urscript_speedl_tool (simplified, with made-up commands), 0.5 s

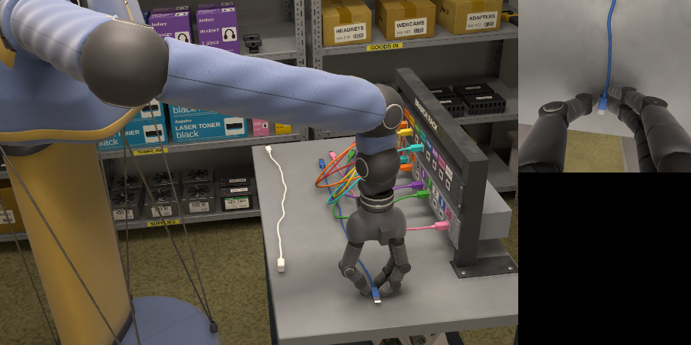R 169 780 923, -1 100 -3, 99 1 16, 11, tips 0 -19 177, 15 15 178, -15 14 178. Base. Camera 802, -3 49 87, 100 7 0

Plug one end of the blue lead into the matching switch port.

speedl(in_tool([0.000, 0.001, 0.000, 0.00, 0.00, 0.00]), a=5)
rq_move(254)
set_thumb([0.000, 0.021, -0.011])
set_index([0.000, -0.015, -0.008])
set_middle([0.000, -0.022, -0.007])
set_base([0.000, 0.000, 0.000])
